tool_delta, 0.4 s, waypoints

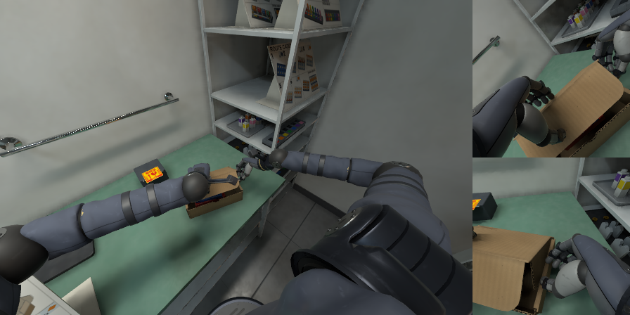R 10 546 479, -53 82 -23, -30 7 95, 25, tips 15 27 124, 21 67 125, 4 67 125, -13 68 122, -27 69 110. L -115 485 397, -3 97 24, 15 24 -96, 57, tips 15 -10 124, 21 -83 125, 4 -83 125, -12 -84 121, -28 -85 109. Base. Head -34 42. Camera 1441, 0 67 75, 100 0 0

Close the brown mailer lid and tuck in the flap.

R493502511499500501507t500497500i500503500m500503500r500503500l500503500 L499498500515503508498t499498500i500500500m500500500l500500501 B500500500
